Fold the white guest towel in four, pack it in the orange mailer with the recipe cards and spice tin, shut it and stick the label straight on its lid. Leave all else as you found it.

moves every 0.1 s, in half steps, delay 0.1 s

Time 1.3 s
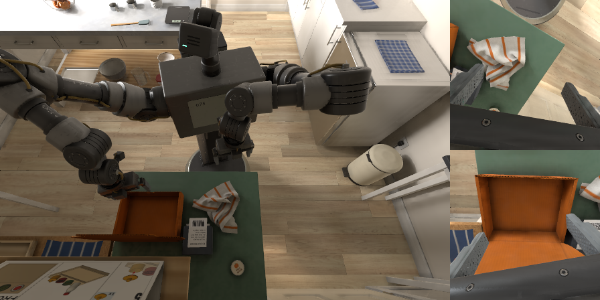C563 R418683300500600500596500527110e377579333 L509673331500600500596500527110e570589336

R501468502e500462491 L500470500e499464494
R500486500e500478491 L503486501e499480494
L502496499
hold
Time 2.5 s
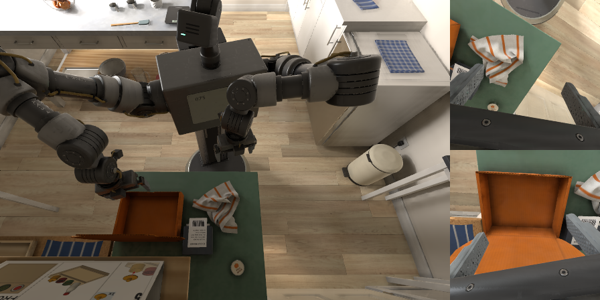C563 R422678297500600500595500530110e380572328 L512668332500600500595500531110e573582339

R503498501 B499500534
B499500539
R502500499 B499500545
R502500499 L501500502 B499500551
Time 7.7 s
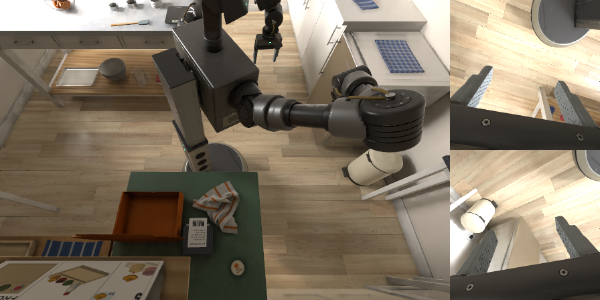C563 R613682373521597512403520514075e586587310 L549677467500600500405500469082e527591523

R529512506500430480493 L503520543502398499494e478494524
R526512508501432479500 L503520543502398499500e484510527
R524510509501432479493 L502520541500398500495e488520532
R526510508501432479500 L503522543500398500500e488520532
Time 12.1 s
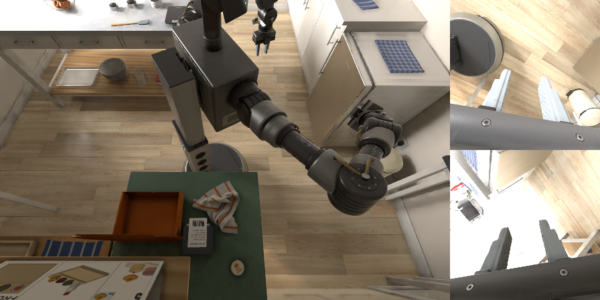C563 R639673388524557579452578459040e582620286 L551696506503600501594497534040e512604547

R245806739489426580500
R237750769494424576500e735550816
R233696778496426571500
R242644760496430562500
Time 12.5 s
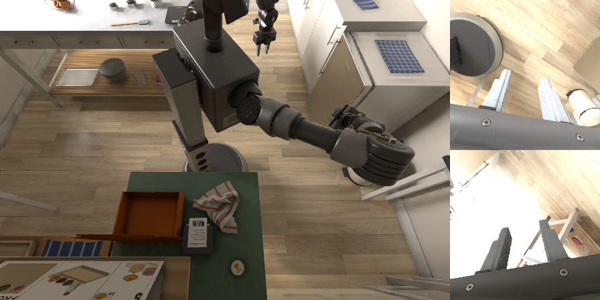C563 R621702411491566574447560440040e606613316 L552696506503600501594497534040e512604547

R274590719493438545500
R334538655487452524500e544510727
R410500586482468500500
R444494546480476490500 L496496495
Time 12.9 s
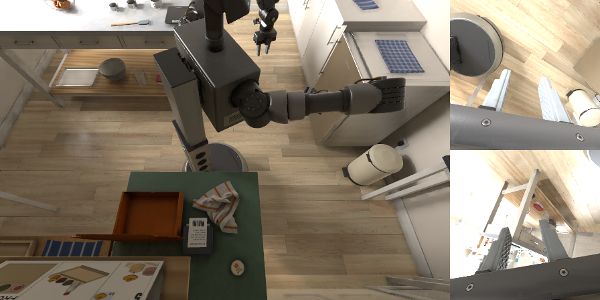C563 R590714443456566561458545421040e620617357 L553697507503600500594497534040e512604547

R456500529478476486500 L498494490e504494500
R473504526476478482500 Le512484501
R485514529471478480500 L503500501e517480503
R491526533461478478500 Le517484503
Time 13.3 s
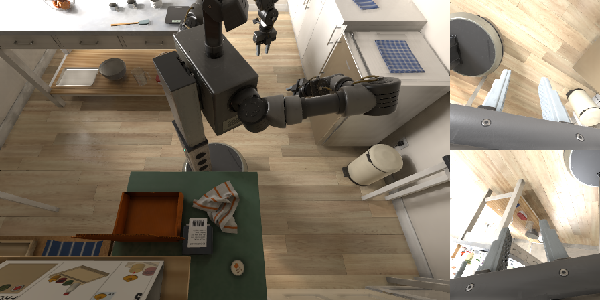C563 R583711445458577549473541413040e619620361 L552696505503600501594497534040e510606547

R502528528453478471500 Le515484504
R511526528448480469500 Le515482504
R523530525442484465500 Le515484504
R528524527438486463500 Le517482503
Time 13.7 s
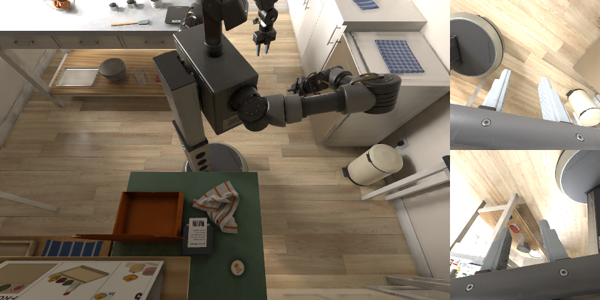C563 R586711443468585541482537409040e619619362 L552696506503600501594497534040e510606547

R533524529435488460500 Le517482503
R534518530435492460500 Le517482503
R535514532433494461500 Le515482504
R533510533434496463500 Le515482504
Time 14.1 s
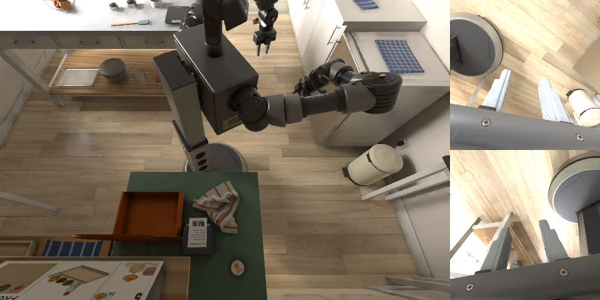C563 R594711440481592533488532406040e619618362 L552696506503600501594497534040e510606547

R529510533434498463500 Le515482504
R521508536436500466500 Le515482504
R512512539435500471500 L498500501e515482504
R513510538436500468500 Le515482504
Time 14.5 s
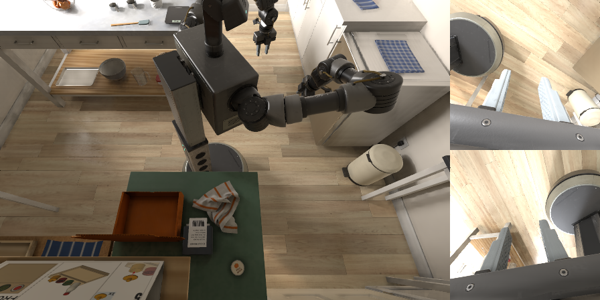C563 R597710439487594531489529405040e618618362 L552696506503600501594497534040e510606547

Le515482504
Le515482504
R502514541 Le515482504
Le515482504
Le515482504
Le515482504
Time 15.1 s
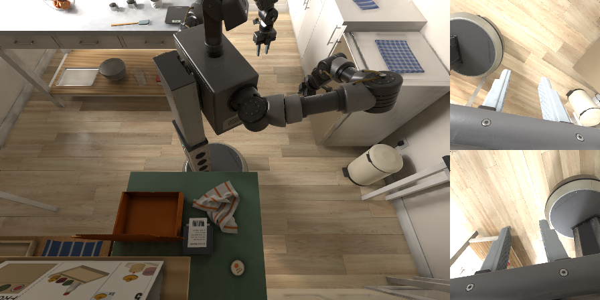C563 R599709438489595529490528405040e618618362 L552696506503600501594497534040e510606547

Le515482504
Re500492500 Le515482504
Re500492500 Le515482504
R500500500500500500500 L500500500
B499500497
B498500491
B495500483
B493500476
R502494486503500501500e496492482 B491500469
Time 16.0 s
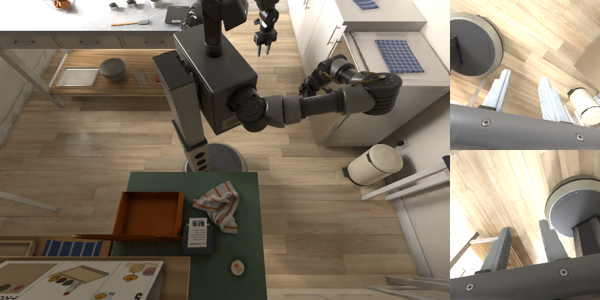C563 R599709435490595529488528405040e616618359 L554696504503600500595497532040e512606546

B490500462
L501498497 B488501454
L501498497 B486501449
B484501443
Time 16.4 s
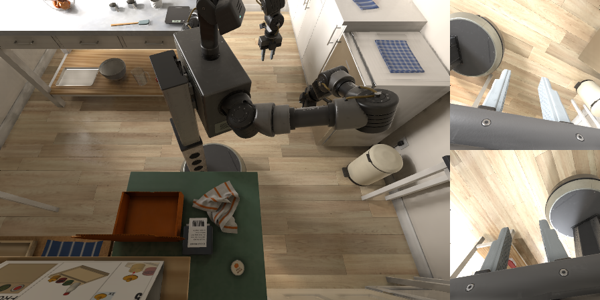C563 R597708417494595532476529407040e602617335 L561696491503600500598497520040e526606537

B482501438
B481501433
L499500498 B479501428
B479501424
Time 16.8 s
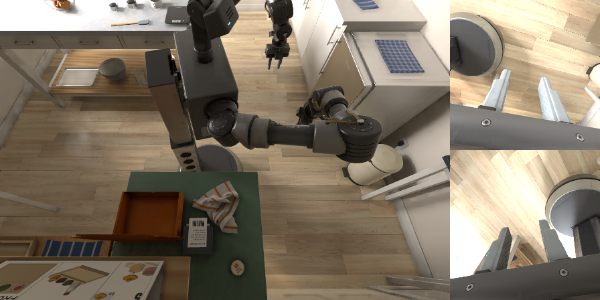C563 R590709392499595532460529413040e579617311 L567696473503600500600497502040e542606523

L499500498 B478502420
R497500499 B477502416
B475502414
B475502413
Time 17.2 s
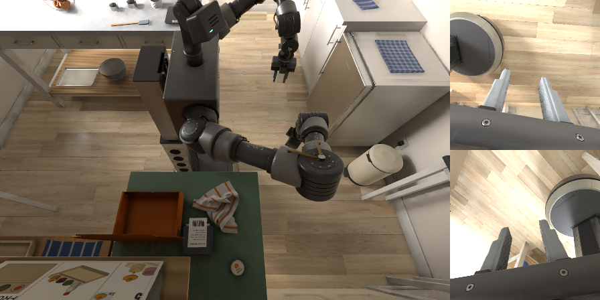C563 R574709364507595532441529425040e544617286 L571696447503600499598497479040e559606501

B475502411
B475502411
B475502411
B475502412
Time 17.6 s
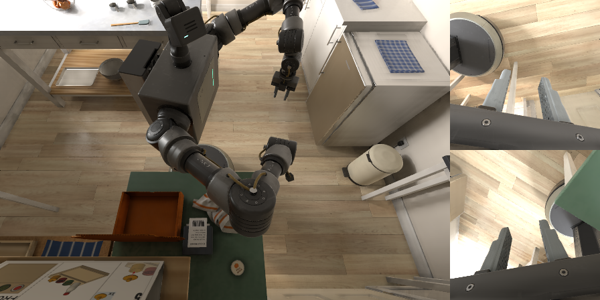C563 R550709337515595529424529442040e501617270 L568696419502600498589497455040e570606474

B476502413
B476502414
B477502417
B477502420
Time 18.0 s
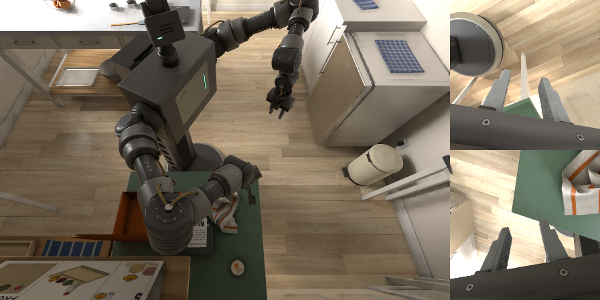C563 R524709320521595525413529460040e468617265 L560696396502600498577497437040e573606453

B478502423
B479502428
B481502432
B483502438
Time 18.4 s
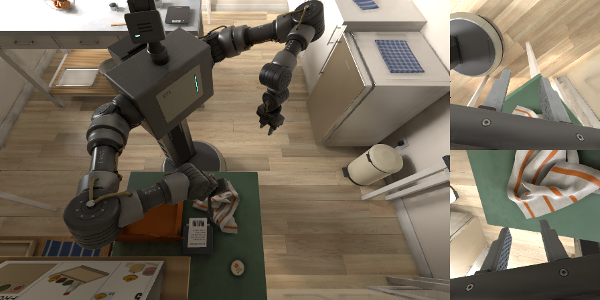C563 R495709309526595520406529481040e428617268 L546696375502600497561497421040e572606428

R503500501 L503500501 B484501443
B486501450
B488501456
B489501460
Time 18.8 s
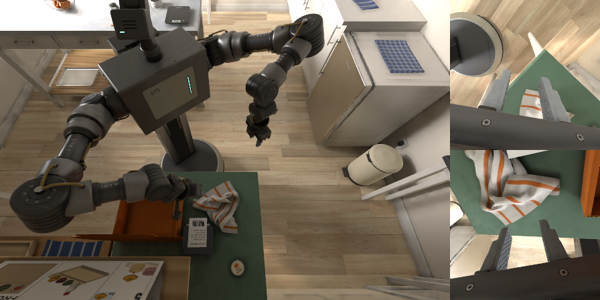C563 R473709305529595515405529496040e400617276 L534696362501600497548497412040e568606410

R502500499 L501500502 B491501468
L501500502 B493501476
B495501483
R513504505499500503500 B497501490
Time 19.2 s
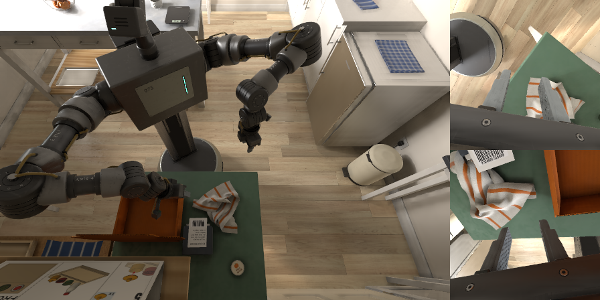C563 R459709305530595513405530505040e384617282 L525696355501600497539497408040e564606400

L503500501
hold
hold
L498500501
